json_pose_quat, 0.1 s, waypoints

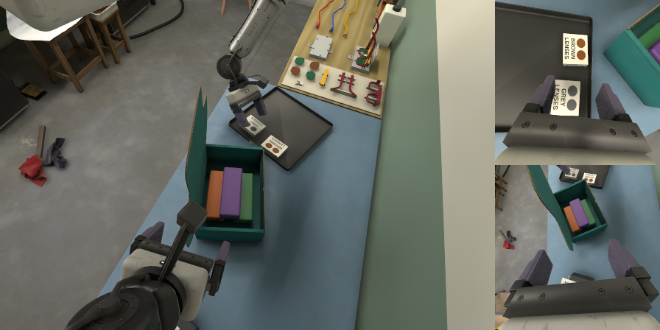R 251 -175 317, -26 67 -70, 93 36 0, 94. L 68 287 76, 70 -14 -70, -20 -98 0, 69. Base. Camera 358 -226 723, -26 46 -85, 80 59 8
{"right": {"position": [0.251, -0.175, 0.317], "rotation": [0.322, -0.522, -0.758, -0.221], "gripper": 0.094}, "left": {"position": [0.068, 0.287, 0.076], "rotation": [0.040, 0.918, -0.092, 0.383], "gripper": 0.069}, "base": [0.000, 0.000, 0.000]}

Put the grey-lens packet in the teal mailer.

{"right": {"position": [0.252, -0.175, 0.317]}, "left": {"position": [0.059, 0.305, 0.061], "rotation": [0.024, 0.923, -0.061, 0.379]}}
